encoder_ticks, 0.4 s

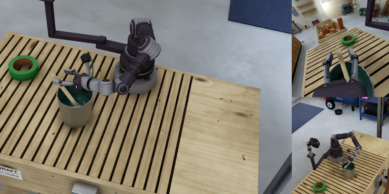R joints -25 67 -43 85 48 52 -109, 237 -203 1070, -32 -89 -33, -94 34 0, 46. Camera 1053 175 1956, -67 -8 -73, -22 97 10
1766,2808,1562,3014,2592,2634,807,46

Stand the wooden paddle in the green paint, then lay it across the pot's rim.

1757,2748,1583,3007,2571,2677,800,46
